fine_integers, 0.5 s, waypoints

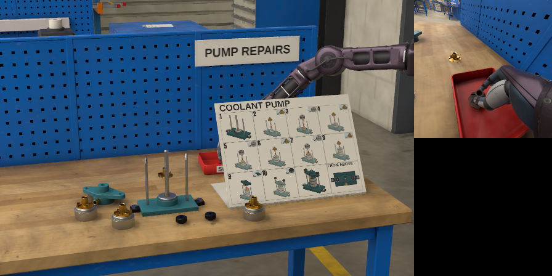R 176 -783 37, 49 -10 -87, -19 -98 0, 6, tips 13 26 104, 14 51 106, 6 38 53, -9 36 47, -18 35 43. Base. Camera 2003 -79 712, -88 -37 -30, -38 92 0
17575,-78271,3677,29736,-2904,7908,611,1348,2573,10430,1359,5118,10556,563,3771,5300,-873,3629,4726,-1833,3531,4308,0,0,0

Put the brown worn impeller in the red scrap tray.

17536,-78229,2757,29721,-2949,7878,0,1374,3364,10183,1480,4257,10298,560,3773,5291,-899,3565,4684,-1800,3534,4312,-6,-5,1
